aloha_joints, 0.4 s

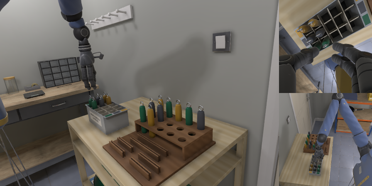R joints -34 135 37 138 -55 16 -54, 543 -269 238, 6 6 -100, -71 -70 -8, 29, tips 0 -26 176, 15 25 178, -15 26 178. Torso joints 709. Base. Camera 67 -1083 432, 68 67 -28, 68 -73 -10
[-0.586, 2.350, 0.642, 2.407, -0.956, 0.278, -0.938, 0.19, 0.000, -0.026, 0.176, 0.015, 0.025, 0.178, -0.015, 0.026, 0.178, 0.709, 0.000, 0.000, 0.000]

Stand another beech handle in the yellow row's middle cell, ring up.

[-0.496, 2.201, 0.514, 2.328, -1.058, 0.304, -1.172, 0.19, 0.000, -0.026, 0.176, 0.015, 0.025, 0.178, -0.015, 0.026, 0.178, 0.709, 0.000, 0.000, 0.000]
